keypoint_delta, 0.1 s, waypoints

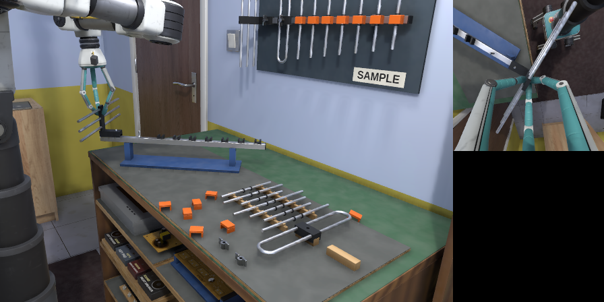R -417 271 1208, 6 100 -2, -99 6 10, 4, tips 0 -11 201, 6 4 200, -5 4 200. Base. Camera 453, 1 32 95, 100 -2 0

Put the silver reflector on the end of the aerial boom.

R497500503504500500495500501t500518494i491487495m509487495 B500500500
